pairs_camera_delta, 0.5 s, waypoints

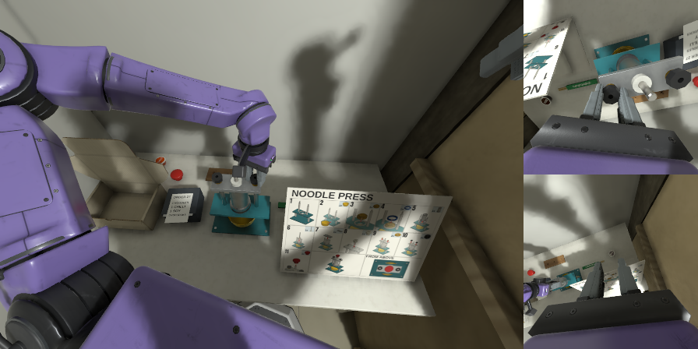R 336 -150 267, 12 15 98, 97 18 -14, 28. L -18 10 549, 0 61 79, -88 -38 30, 29. Base. Camera 692, 0 -62 -79

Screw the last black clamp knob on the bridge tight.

R: position x=+0 y=+0 z=+0 rotation rx=+0.1 ry=-0.2 rz=-0.4 | L: position x=+0 y=+0 z=+0 rotation rx=+0.0 ry=-3.8 rz=-4.0 grip=+15 | base forward=+0 left=+0 turn_left=+0.0
